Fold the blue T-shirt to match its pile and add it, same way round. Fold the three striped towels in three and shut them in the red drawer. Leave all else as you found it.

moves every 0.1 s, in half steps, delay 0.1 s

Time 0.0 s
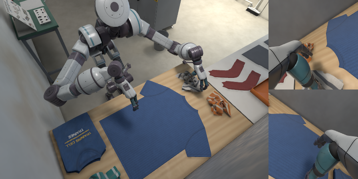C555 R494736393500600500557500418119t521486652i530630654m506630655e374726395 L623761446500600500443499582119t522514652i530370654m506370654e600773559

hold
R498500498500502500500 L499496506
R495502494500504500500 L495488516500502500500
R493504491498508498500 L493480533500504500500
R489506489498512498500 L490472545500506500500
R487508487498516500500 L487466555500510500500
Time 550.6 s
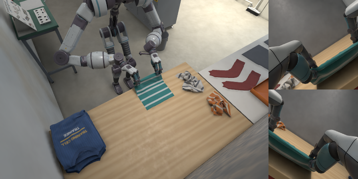C555 R509767453538578450548437438000t521539653i530560654m506559654e359733488 L552767477524578442470562572000t521460652i530441654m506442653e566772636

R521468466519500514500i499492497 L521470468523500510500t501489497i499508497m500502499
R523470464519500514500t501512496i499491496 L521470464523500510500t501488497i499508497
R523474462519500514500t501513496i499490496m501497498 L523474462523500510500t502487496i500509496
R522476460519500514500t501514496m501496498 L524476460523500508500t502486496i500510496m500502499
R522478460519498514500t501515496i499489496e538468456 L524480460521500508500t502484495
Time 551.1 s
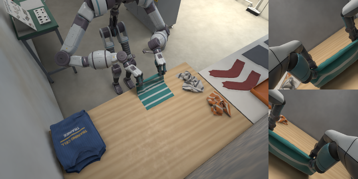C555 R514760444527590465555456429000t522540652i530560654m506559653e367726477 L557761469516590459466544583000t521460653i530442653m506443652e577767615

R522482460519500514500i499489495e540468458 L524482460521500508500t502483495i499509496
R524486460519500514500t502517495i498488495m500495498e545472462 L524486458523500510500t502482495i498510496m501502499
R524490458519500514500 L526488455523500510500t502482494i498511495
R524496456519500514500t502519494i499488495m500495497 L524496458523500508500t502481494i499513494m501503498e517470428
R524502456519500514500t503520494 L526502457521500508500i500514494
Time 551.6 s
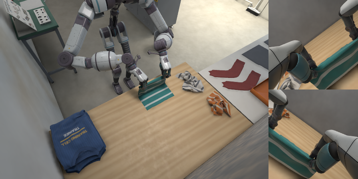C555 R520758434515597481560476423000t521540653i528559654m506558654e379719467 L563758458509597478463523590000t521459652i528441654m507444652e582761594

R524506458517500514500t503521493i500486494m501495497 L526508457521500508500t503480493i500515494
R524512460517500514500t502521493 L524514458521500510500t503479493m500504498
R522516460517500514500t502522493 L524516460521500508500t503478492i500516493
R522518460517500514500t502522492m500495497 L522518460521500508500t503476492m500504498
R522520460517500514500t502523492m500494497e554486481 L523520462523500508500t503475491
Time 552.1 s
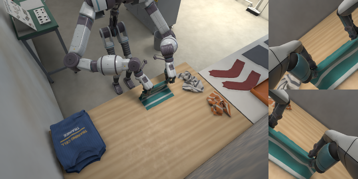C555 R526761424501600498561498421000t522541652i535557653m507558653e392716460 L569761448501600498463502593000t521459653i529441653m507444652e583754577

R521524462519500514500t502524492i493487494 L523522464523500508500i500517492m500505497
R519526464519500514500t502524491i493486493 L523526466521500508500
R517532468519500514500 L519532468521500508500t503475491
R517534470517500514500t502524491 L519536470521498508500
R516536472517500514500i496483492 L516538474523500508500
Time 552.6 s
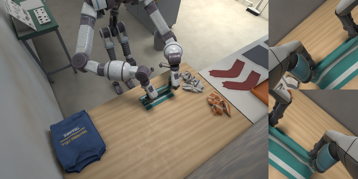C555 R531768415488598516560520423000t522543652i532560654m506557653e408714456 L574768440492598519464480591000t521458652i528440654m506444652e582747562

R512540477517500514500 L514540479521500508500
R508540481515500513500 L512538483519500506500
R507536487511500511500 L511536487514500505500
R503528492509500507500 L507530491510500503500
R502520496507500505500 L506522497506498501500
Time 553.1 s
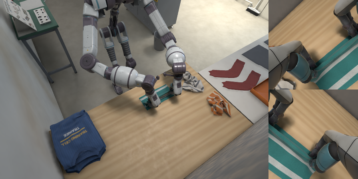C555 R533778411476592530557538427000t521543652i530561654m506557653e423715456 L576777435486592536466462586000t521458652i528440654m506444652e578741551

R500510496 L502512500504500500500
hold
hold
hold
hold
hold
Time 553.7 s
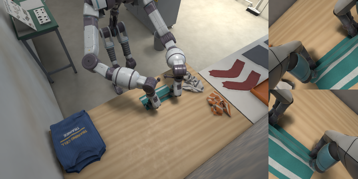C555 R533780411475591532556541428000t521543652i530561654m506557653e426715456 L576779435485591538466459585000t521458652i528440654m506444652e577740548

R496496502498500498500 L500496504498500500500
R495488507496500498500 L499490508496500498500
R491480511494500497500e473492494 L495482513494500497500
R489472513493500495500 L494476517492500497500
R487470515493500493500 L492472519492500497500
R486468519491500493500 L490470521489500495500
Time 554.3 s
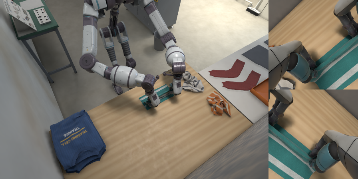C555 R532776412477593529557537427000t521543652i530561654m506557653e421714455 L575776437486593534466463586000t521458652i528440654m506444652e578742552

R486468521491500493500 L488470523489500495500e517510531
R486468523491500493500 L488470525490500497500
R486468523491500495500 L488468525490500497500
R484470524491500495500 L486472527492500497500
R482470526491500493500 L486474527491500495500
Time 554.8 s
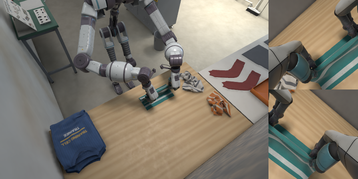C555 R529768418483596521559527424000t521543652i530561654m506557653e411713455 L572768442490596525464473589000t521458652i528440654m506444652e582745559

R482474526491500493500 L486474527489500495500
R483476530491500493500 L485476530489500495500
R481478530491500493500 L483480532490500497500
R479482532491500493500 L483484534490500497500
R479484532491500493500e460494506 L481486534489500495500
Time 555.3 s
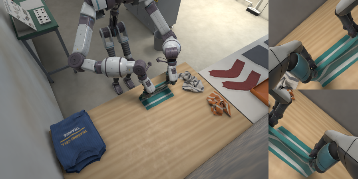C555 R525761425490599513560517422000t521543652i530561654m506557653e401713457 L568761449494599516463483591000t521458652i528440654m506444652e583748567

R481488532493498495500 L483490532491500495500
R482490528493498495500 L485492530492500497500
R486496523496500496500 L488496523
R489496515496500496500 L492498517496502498500
R495498509
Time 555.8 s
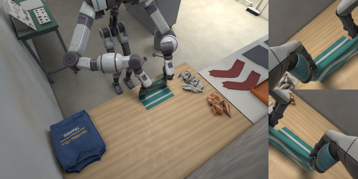C555 R521758432495600506561508421000t521543652i530561654m506557653e392713459 L564758457497600507463492592000t521458652i528440654m506444652e584753576

L500502504500500500500
L502500500
R500500498
hold
hold
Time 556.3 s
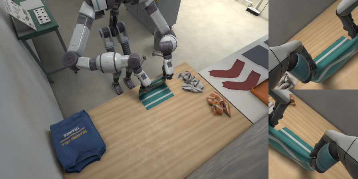C555 R520758433496600505561507421000t521543652i530561654m506557653e391713459 L564758457497600506463493593000t521458652i528440654m506444652e584753577

hold
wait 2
R498504502 L500506502
R498510504 L498510504
R496518504 L499518506
R496522504 L498522504
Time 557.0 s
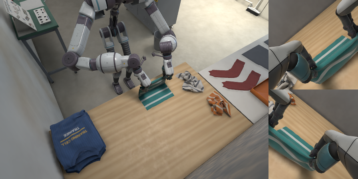C555 R520760433496600505561507421000t521543652i530561654m506557653e391713459 L563759458497600506463493593000t521458652i528440654m506444652e584753577

R500526498502500502500 L500528500504500502500
R503526492504500504500 L505528493506500501500
R510522483509500505500 L512520483508500503500
R514514475509500507500 L516512474510500503500
R515508468509500507500 L517508468510500503500
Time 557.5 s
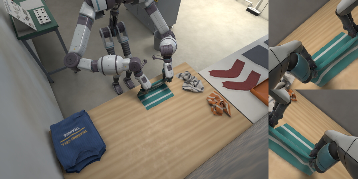C555 R521766432493599510561512422000t521543652i530561654m506557653e393716460 L565765456495599511463488592000t521458652i528440654m506444652e583754577

R515508470509500507500 L517510468510500503500
R515512470509500507500e535490489 L518512472511500505500
R517512470509500507500 L518512472511500505500
R517512470509500507500 L518514472510500503500
R516514472509500507500 L518514472510500503500
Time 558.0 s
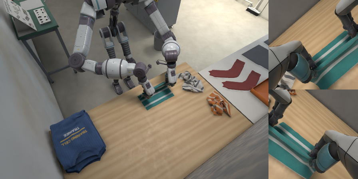C555 R525768424486597518560523423000t521543652i530561654m506557653e403714457 L568768449491597521464477590000t521458652i528440654m506444652e582750568

R514516473509500507500 L516514472510500503500
R514516473509500507500 L516516472511500505500
R514516473509500505500 L516518474510500503500
R514518475507500505500 L516520474508500503500
R514522475507500507500 L516520474508500503500
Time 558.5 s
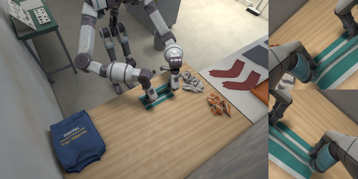C555 R529773418480594526558533425000t521543652i530561654m506557653e413714456 L572773442488594531465467587000t521458652i528440654m506444652e580745558

R514522477509500507500 L516522478508500503500
R510520479507500505500 L514520479508500503500
R508518481504500504500 L510520483506500503500
R505516486504500504500 L509514487504502502500
R505510489 L507510491504502500500
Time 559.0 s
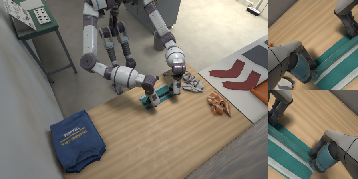C555 R532778413475591533556541428000t521543652i530561654m506557653e423715456 L575778437484591538466459584000t521458652i528440654m506444652e577741551

L504506496502500500500
R500502496
L500500500
hold
Rt503522493 Li500517492m501504497
Rt502513496i499492496m500504499 Lt502485495i501507497m500495500
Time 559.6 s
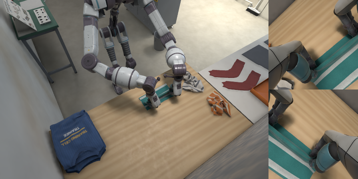C555 R533779412475591533556542428000t521543652i530561654m506557653e425715456 L575779437484591539466458584000t521458652i528440654m506444652e577740549

Rt500496500i500515502m500520502 Lt501503500i501485502m500479503
Rt500483502i500526501m500534504 Lt500516501i500474501m500466504
Rt500480502i500525501m500527502 Lt500520502i499471500m500473502
Ri500517499m500514499 Lt500515501i500481499
Rt500495500i500508499m500504498 Lt500506500m500496499
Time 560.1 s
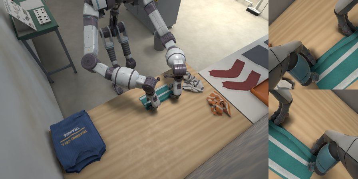C555 R532779412475591533556542428034t521530653i530583656m506587656e425715456 L576779437484591539466458584034t522469653i530417655m506413656e577740549

Rt500499500i500503499 Lt500501500i500498500
hold
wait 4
R500500500498500498500 L502500498498500498500
R502500498496500496500 L502500496494500497500
R501498494491500495500 L504500496489500495500
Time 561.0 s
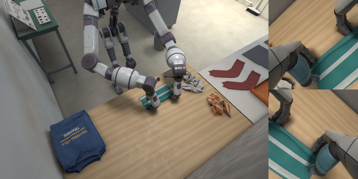C555 R533779412475591533556541428045t521525653i530591654m506591654e425715456 L576779436485591539466458584045t522475653i530409655m506410655e577740549

R503498492489500491500 L505498493486500495500
R507498489487500489500 L507498489483500494500e512510523
R507498487485500487500e476502500 L507498487481500494500
R509498485483500488500 L509500487481500494500
R506500483483500488500 L509500485481500494500
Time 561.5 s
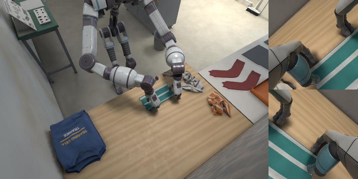C555 R534779409482596523559529424045t521525653i530591654m506591654e420716456 L577779433489596527464471589045t522475653i530409655m506410655e579743554

R510502483485500487500 L510500481481500492500
R512502479485500487500 L514500479481500492500
R514502475485500487500 L514502477481500494500
R512502475485500487500 L514504477481500494500
R508500481485500487500 L510502483481500494500
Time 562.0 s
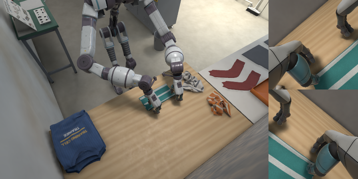C555 R538779403493599509561511421045t521525653i530591654m506591654e416718457 L581779428496599510463489592045t522475653i530409655m506410655e579746558

R505496489485500489500 L505494489483500492500
R502484498487500491500 L502482498487500493500
R500472502491500493500 L498472502490500497500
R496468504496500496500 L498468504494500499500
R497470506496500498500e486486495 L496470504496500498500
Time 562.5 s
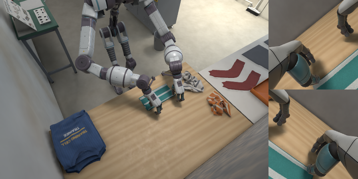C555 R539776400502600497561496421045t521525653i530591654m506591654e412720458 L582776425501600497463503593045t522475653i530409655m506410655e580748562

R496468504496500496500 L499468506496500498500
R497468506496500496500 L497468508494500499500
R493470511498500496500 L493470511496500498500
R491470515498500496500 L489470513496500498500
R490472517496500498500 L490472517496500498500
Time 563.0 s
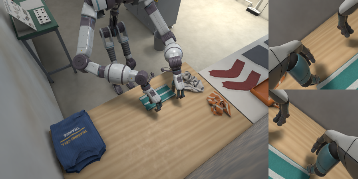C555 R538768402505600493561492421045t521525653i530591654m506591654e408717458 L582768426503600492463508592045t522475653i530409655m506410655e581748564

R490476521496500498500 L488476521496500498500
R488478523498500498500 L488480523
R486480523498500498500 L486482523498500498500
R486482521498500498500 L488482521498500498500
R488488521 L488486521498502498500
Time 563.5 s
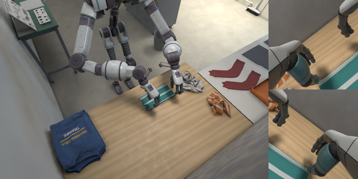C555 R535761407507599490561488422045t521525653i530591654m506591654e402717458 L579761432504599489463512592045t522475653i530409655m506410655e582750569

R492490517 L492490517
R495494511500500498500e488492499 L493494511500500500500
R496496504e492492497
R498500502500500500500e496498498 L498500502e506498501
L498500500500500500500
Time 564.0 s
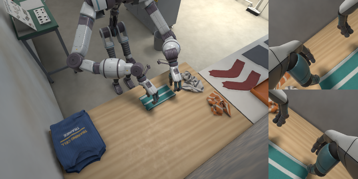C555 R533758410509599489560486422045t521525653i530591654m506591654e398716458 L577759435505599487463514592045t522475653i530409655m506410655e583751571

R502498500
hold
hold
R498508502 L498510504
R496518504502498502500 L497518506502498502500
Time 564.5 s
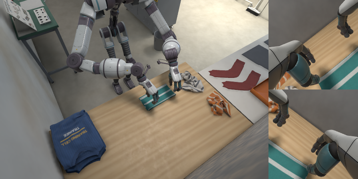C555 R533759411509599489560486422045t521525653i530591654m506591654e398716458 L576759435505599487463514592045t522475653i530409655m506410655e584751571

R493530509504498504500 L493528511506496503500
R493534509507500505500 L489532511508496503500
R491542511509500507500 L487544515508494503500
R491544511509500505500 L486546517508494503500
R489544513507500505500 L486546517508494503500
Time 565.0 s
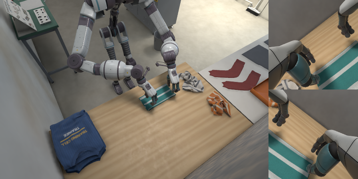C555 R531767413504600495562493422045t521525653i530591654m506591654e398718459 L574768439503600493459507591045t522475653i530409655m506410655e581753573

R491540513507500505500 L487538515508496503500
R493530509505500506500 L491530511506496503500
R494522505504500504500e500498500 L495522507504496502500
R496512502 L498512504
L498504502502500500500
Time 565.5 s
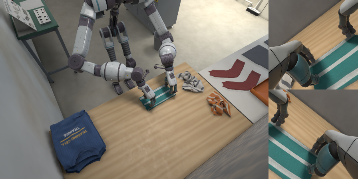C555 R529776416500600499562499421045t521525653i530591654m506591654e399720461 L571776442501600499456501590045t522475653i530409655m506410655e578757574

hold
hold
R500504500 L502504500
R500508500 L502508500
R500514500 L500514500
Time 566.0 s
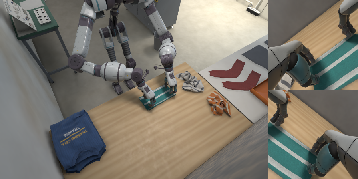C555 R529777416500600500562499421045t521525653i530591654m506591654e398720461 L571777443501600500456501590045t522475653i530409655m506410655e578756574

R502518500 L500516500
R500522500 L500520500
R500524500 L500522500
R498522500 L500522500
R500520500 L500520500
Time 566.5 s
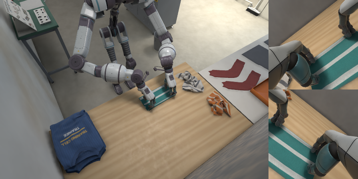C555 R529782416500600500562500421045t521525653i530591654m506591654e399722462 L571782443501600500456501590045t522475653i530409655m506410655e577758576

R500514500 L500516500
R500510500 L500512500e504500504
R500506500 L500506500
hold
hold
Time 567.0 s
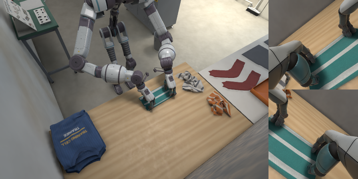C555 R529784416500600499562499421045t521525653i530591654m506591654e399724462 L571785443501600499456501590045t522475653i530409655m506410655e577758577

hold
Rm500500501
L500502500
R500506500 L500504500
R500508500 L500506500m500499500
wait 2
R501508508 L501506506
R502508518 L503506516
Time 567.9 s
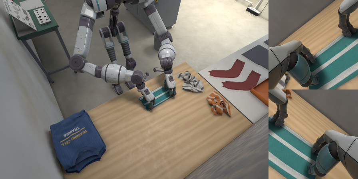C555 R529784416500600499562499421045t521525653i530591654m506591655e399724462 L571785443501600499456501590045t521474653i530409655m506409654e577758577

R503508530 L505506530
R504508540e496504504 L506506540t499502500m501501500
R507508550 L506506546
R507508552 L509506549
R507508554 L507506552t499503500
